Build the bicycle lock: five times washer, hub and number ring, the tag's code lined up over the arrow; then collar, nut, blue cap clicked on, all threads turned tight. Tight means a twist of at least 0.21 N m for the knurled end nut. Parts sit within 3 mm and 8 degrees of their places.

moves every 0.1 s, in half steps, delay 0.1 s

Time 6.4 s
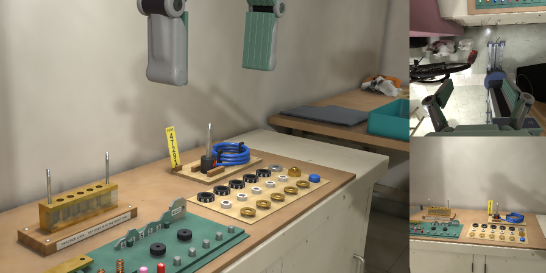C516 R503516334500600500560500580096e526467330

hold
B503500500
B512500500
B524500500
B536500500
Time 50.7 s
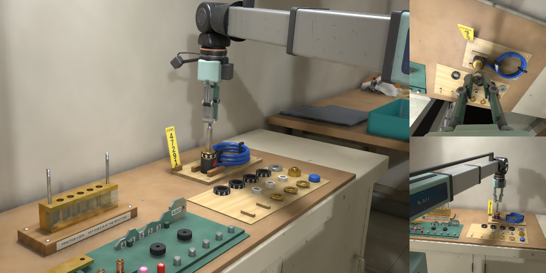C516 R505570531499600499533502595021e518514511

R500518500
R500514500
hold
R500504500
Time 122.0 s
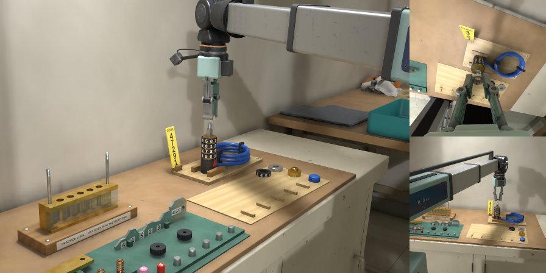C516 R505567531500600500532500595021e517511510

hold
hold
hold
R500502500502500495500
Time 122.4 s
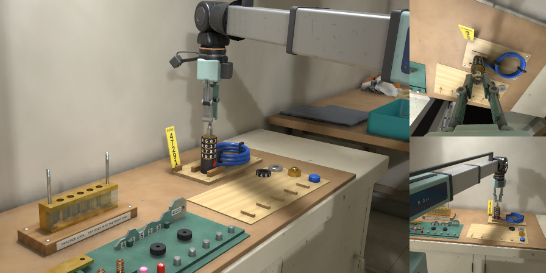C516 R504568531500600500532500595021e517512510

R500506500505502492500
R500512500
R500518500502500495500
R500520500
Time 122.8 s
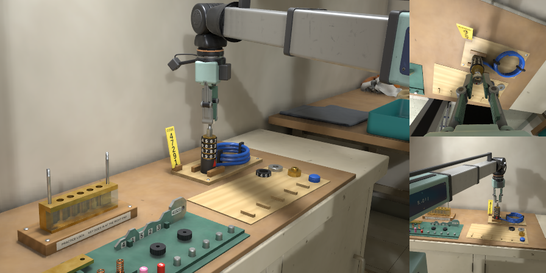C516 R505569531504600502533497594021e515513509

R500520500
R500516500
R500512500
hold
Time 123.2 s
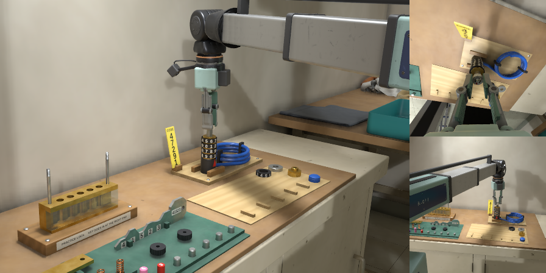C516 R505572531505600502532497595021e515516509

hold
R500502500
R500498500
R500496500497500503500
R500498500496500508500
R500502500
R500508500
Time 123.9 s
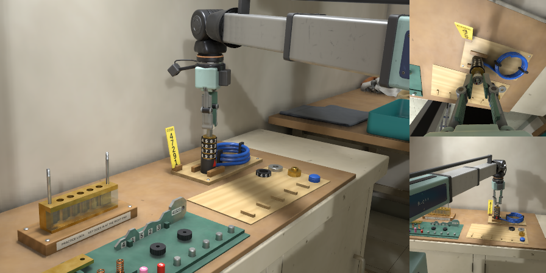C516 R505572531502600501532499595021e516516510

hold
hold
R500500500
R500496500
R500496500501500497500
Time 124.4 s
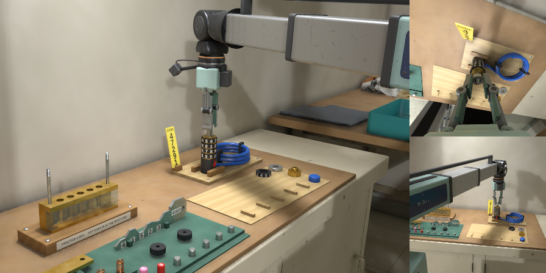C516 R504573531501600500532499595021e516516510

R500498500503500497500
R500504500503500497500
R500508500
hold
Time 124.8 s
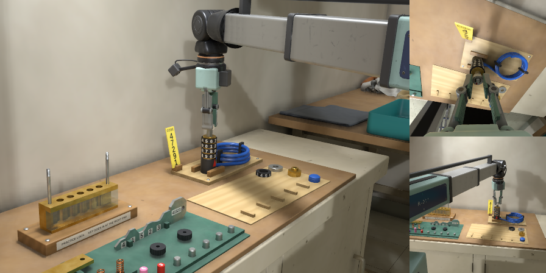C516 R505573531503600502532497595021e516516509

hold
hold
R500512500499500503500
R501522502496500506500
R501524502
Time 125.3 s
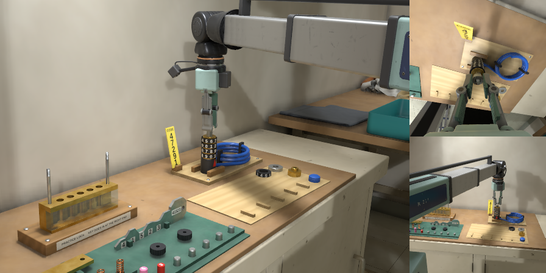C516 R505574531502600502532498595021e516518509

R501518502
R500510500
hold
hold
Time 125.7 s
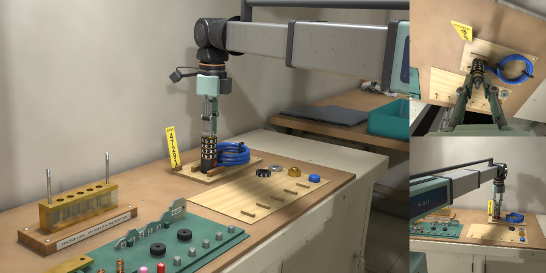C516 R505577532500600500532500595021e517520510

R500502500500500500524
hold
hold
hold
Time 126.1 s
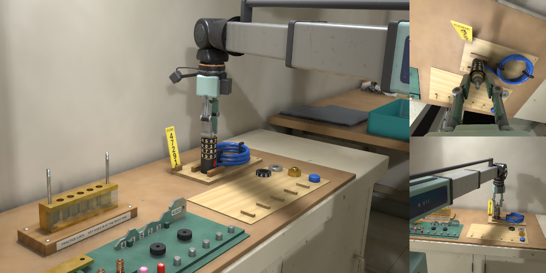C516 R505577532500600500532500595045e517520510

hold
hold
R507496497
R517488494500502500500
R542484486500514500500
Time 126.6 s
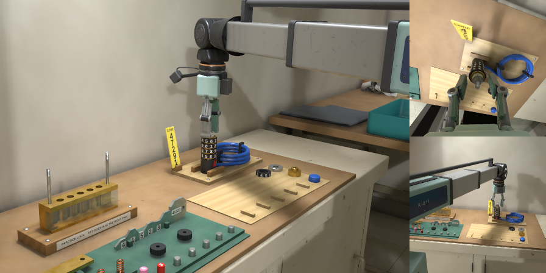C516 R506577531500600500533500595045e518519509

R570486476500532500500
R593500474500556500500
R600518482500578500500
R593540497500592500500
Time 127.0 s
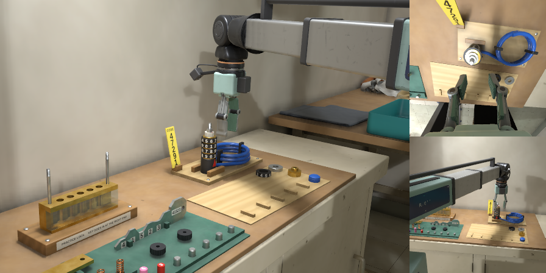C516 R520576527500600500559500581045e531519505

R580562513500598500500
R569576525500590500500
R564586534500574500500
R558578534500550500500
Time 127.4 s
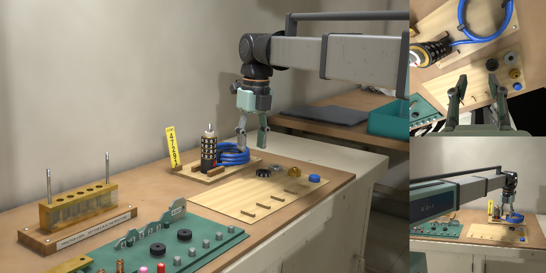C516 R532586530500600500590500543045e541526506

R545562528500526500500
R530536518
R514518510
hold
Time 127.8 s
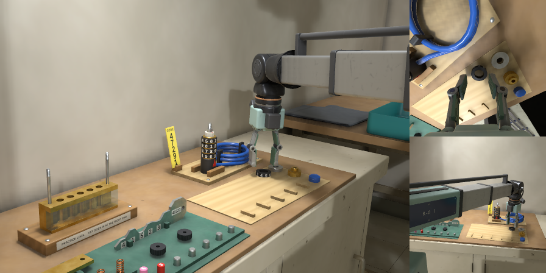C516 R540597535500600500596500527045e549537511

hold
hold
R500510500
R500522500
R500530500
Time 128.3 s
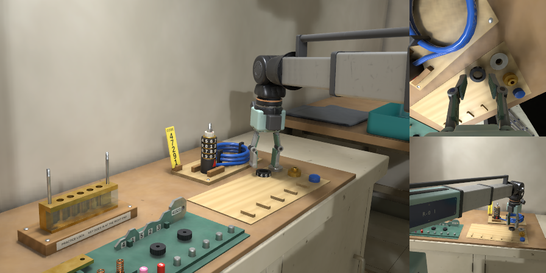C516 R540598535500600500596500528045e549538512

R500528500
R499518498
hold
R500502500
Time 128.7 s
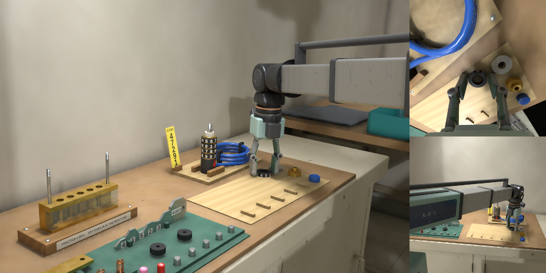C516 R540602535500600500596500528045e549541512

hold
hold
R500500500500500500484
hold
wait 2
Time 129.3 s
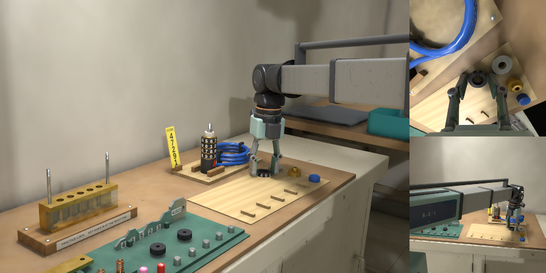C516 R540602535500600500596500528037e549542512

hold
hold
R500492500
R500476500500500500490
R489454500500492500500
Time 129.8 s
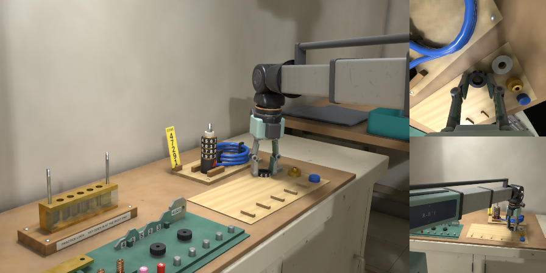C516 R540601535500600500596500528037e548540512

R471434496500478500500
R451424495500452500500
R440422495500428500500
R436428494500408500500
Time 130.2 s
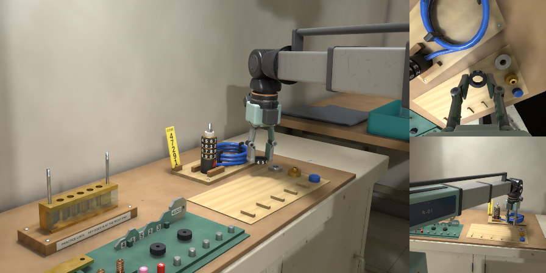C516 R536592534500600500592500539037e545533511

R436434494500400500500
R438438493500396500500
R436440494500396500500
R431438494500402500500
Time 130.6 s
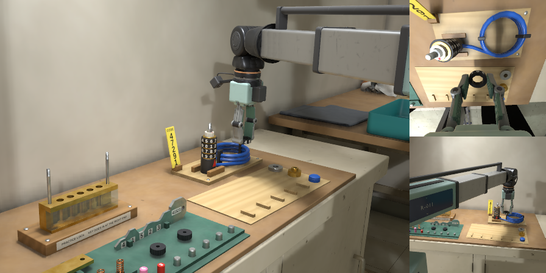C516 R523578533500600500548500588037e532520510

R421432494500414500500
R423440493500436500500
R430460494500464500500
R451486495
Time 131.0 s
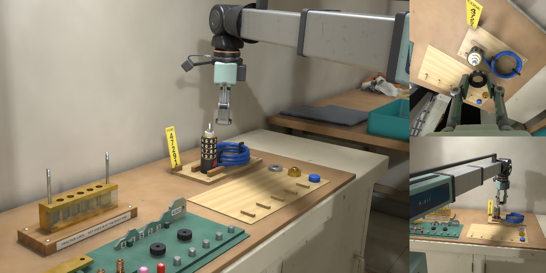C516 R511568532500600500504500600037e523512510

R473504497
R491512499
R500512500
R500510500
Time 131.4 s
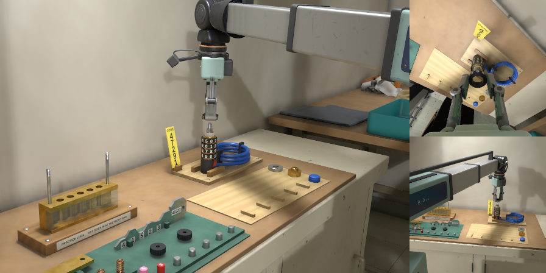C516 R505567531500600500498500600037e517511510

hold
hold
hold
R500502500503500501500
R500506500505500502500
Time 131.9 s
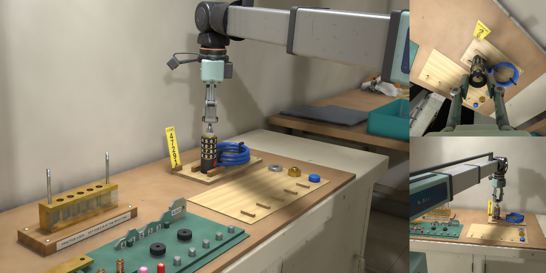C516 R505568531500600500498500600037e517512510

R500510500
R500516500
R500522500
R500528500
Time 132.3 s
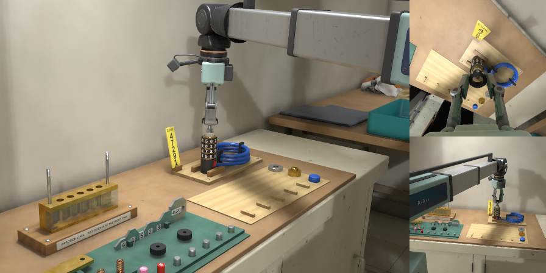C516 R505570531499600502498498600037e518514508

R500526500
R500520500
R500514500
R500510500
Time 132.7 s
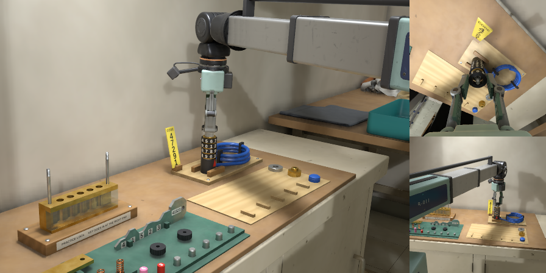C516 R505574531499600502498498600037e518518508

hold
hold
hold
R500506500497500499500
R501512502495500498500
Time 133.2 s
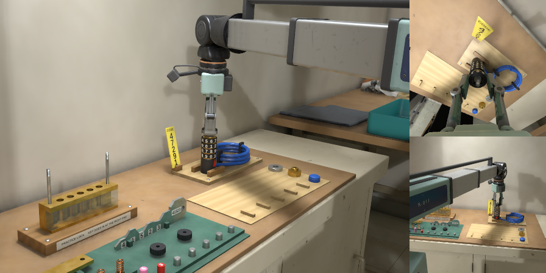C516 R505575531499600502498498600037e518518508

R501512502
R500510500
hold
hold
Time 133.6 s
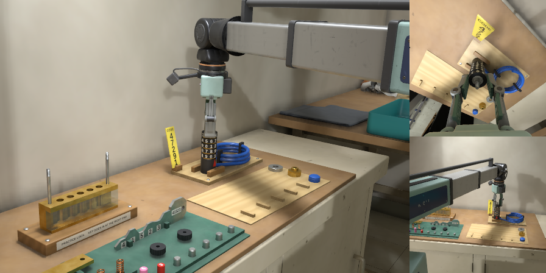C516 R505577532500600500498500600037e517520510

hold
R500502500500500500510
R500502500500500500508
hold
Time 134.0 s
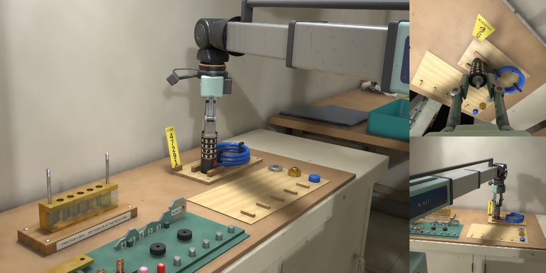C516 R505577531500600500498500600047e517520510

hold
R503498501
R511490502
R529484502500502500500
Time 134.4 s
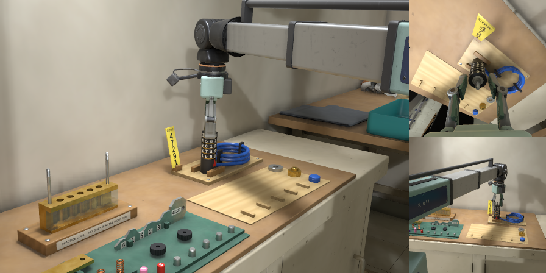C516 R505577532500600500498500600045e518520510

R562488505500514500500
R592500510500528500500
R610522521500548500500
R614542532500562500500
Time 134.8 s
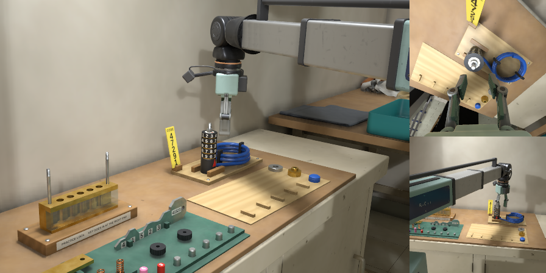C516 R519577533500600500513500599045e530519511

R609558540500570500500
R604566544500570500500
R600570544500558500500
R592568540500542500500
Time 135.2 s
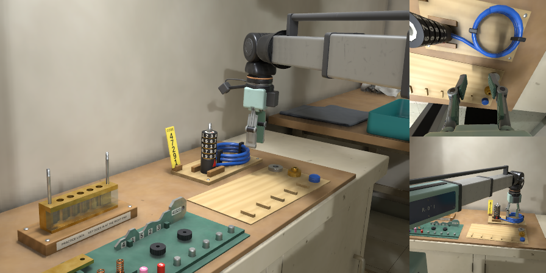C516 R538588541500600500552500586045e547529517

R572558533500524500500
R551544521
R526526512
R512512504
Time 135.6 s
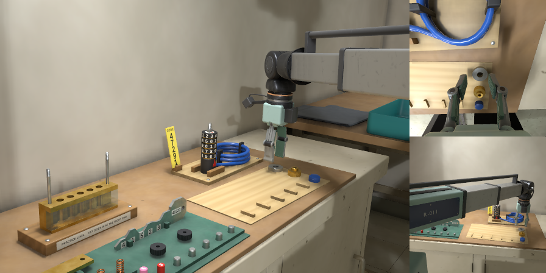C516 R548596545499600500561501580045e556537522

hold
hold
hold
R498512501
R498522501
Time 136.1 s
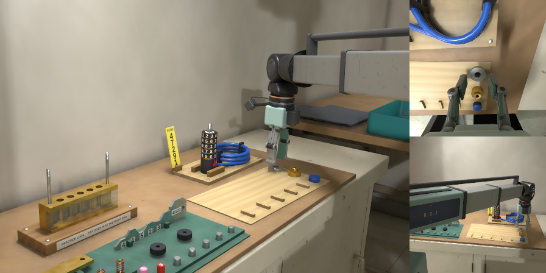C516 R549597545500600500560500580045e556537522

R500530500
R500526500
R500518500
hold
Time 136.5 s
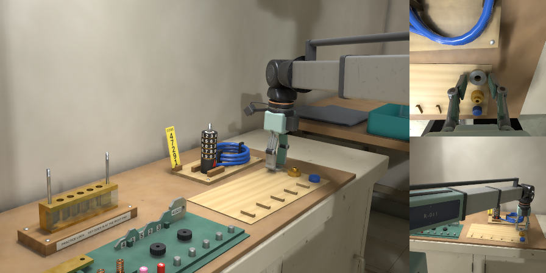C516 R549601545500600500560500580045e556542522

hold
hold
R500500500500500500484
hold
hold
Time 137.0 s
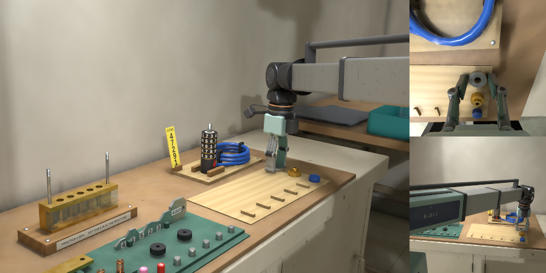C516 R549602545500600500560500580045e556542522

hold
R500498500
R500486500
R497470499
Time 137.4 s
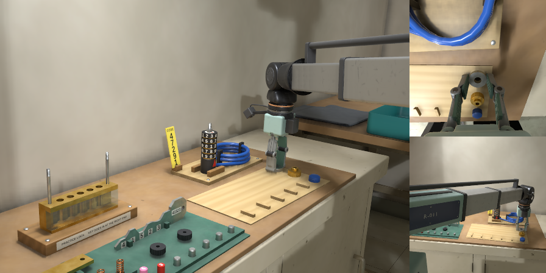C516 R549602545500600500560500580037e556541522

R480446493
R458430486
R434418478500498500500
R420418475499496498500
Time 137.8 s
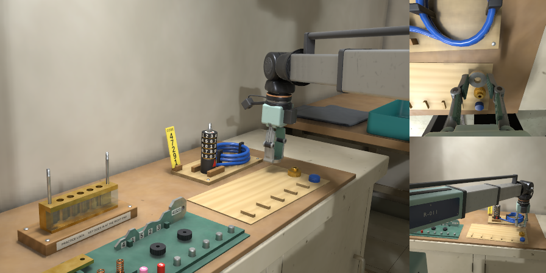C516 R546594544500600500560500580037e554535521

R410418472500494500500
R406420471500494500500
R403422470
R403426468500496500500
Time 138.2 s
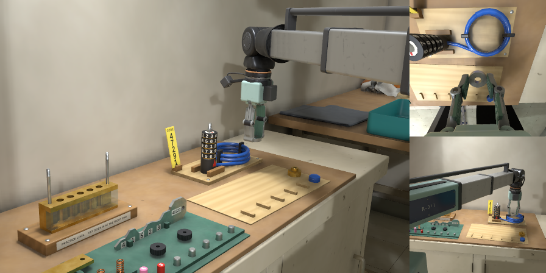C516 R531579540500600500558500581037e540522516

R401434469500496500500
R403446468
R415468474
R437490479
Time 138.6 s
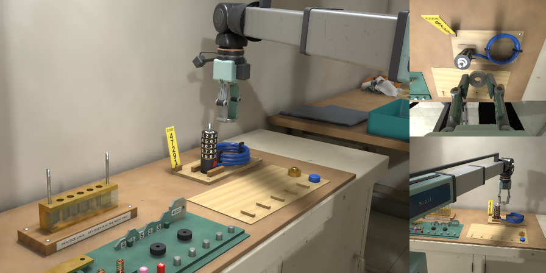C516 R511566533501600500556499583037e521510511

R464506490
R483512496
R496512500
R500510500
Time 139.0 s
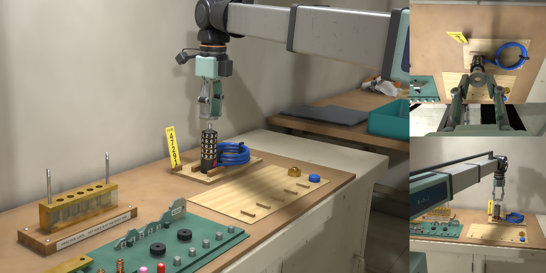C516 R505567531500600500556499583037e517511510

hold
hold
hold
R500504500501500497500
R500506500503500497500
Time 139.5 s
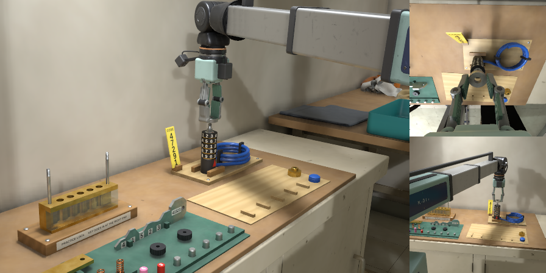C516 R505568531500600500556500583037e517512510

R500512500503500497500
R500518500
R500522500
R500522500
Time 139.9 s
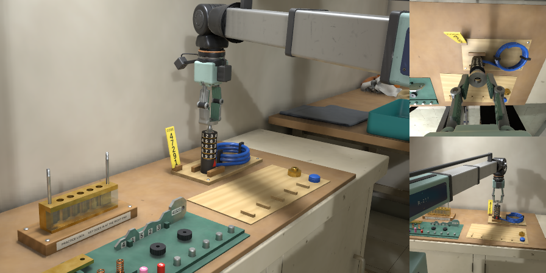C516 R505570531502600502556497583037e516514509

R500516500
R500512500
hold
hold
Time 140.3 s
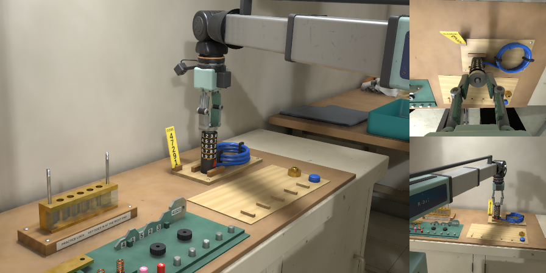C516 R505573531502600502556497583037e516517509

hold
R500506500498500501500
R500510500497500503500
R500510500
R501506502497500503500
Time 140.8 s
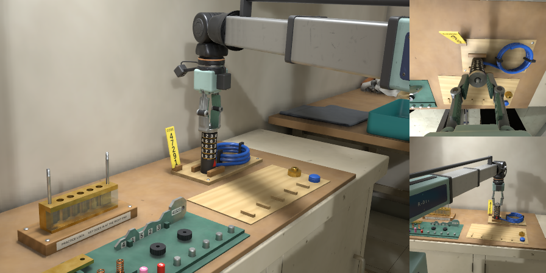C516 R505574531501600501556498583037e516517509

hold
hold
R500502500
R500502500502500499510
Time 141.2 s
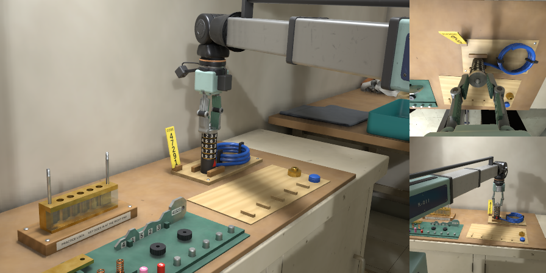C516 R505575532500600500556500583037e517518510

R500502500502500499508
hold
hold
R502498499
